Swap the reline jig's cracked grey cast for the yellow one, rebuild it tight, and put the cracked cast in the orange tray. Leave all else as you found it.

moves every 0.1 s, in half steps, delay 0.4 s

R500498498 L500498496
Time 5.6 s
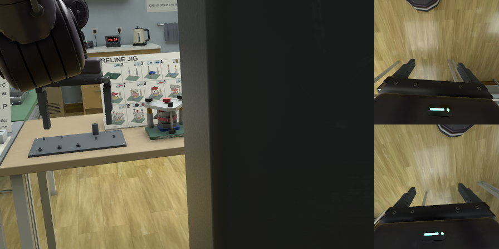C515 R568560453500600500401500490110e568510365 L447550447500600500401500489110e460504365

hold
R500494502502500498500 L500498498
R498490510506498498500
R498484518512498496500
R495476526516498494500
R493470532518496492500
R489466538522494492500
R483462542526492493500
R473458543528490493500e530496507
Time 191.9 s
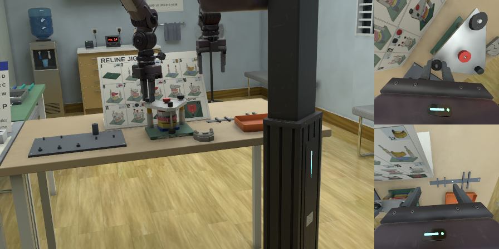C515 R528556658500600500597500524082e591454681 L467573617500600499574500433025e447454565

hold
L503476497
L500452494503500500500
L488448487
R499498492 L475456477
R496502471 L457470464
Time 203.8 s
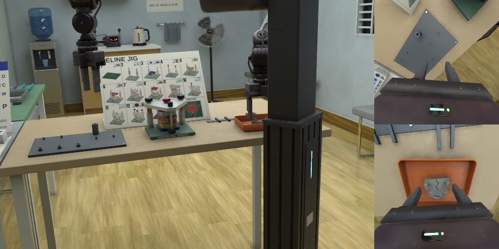C515 R570591617500600500597500523080e608477672 L425556583500600500575500434044e432447520

R503480497
hold
hold
hold
hold
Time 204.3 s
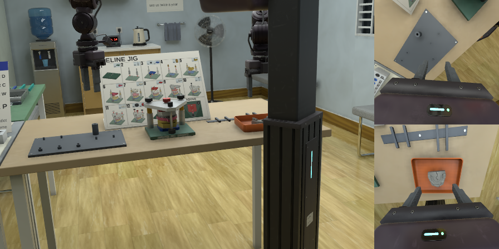C515 R570573617500600500597500523080e617466670 L425556583500600500575500434044e432447520

hold
hold
hold
hold
hold
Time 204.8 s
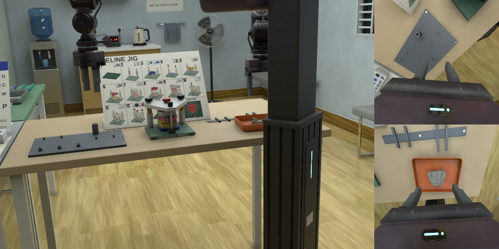C515 R570572617500600500597500523080e617465670 L425556583500600500575500434044e432447520

hold
hold
hold
hold
hold
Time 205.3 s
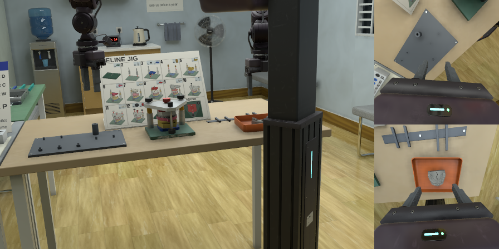C515 R570572617500600500597500523080e617465670 L425556583500600500575500434044e432447520

done
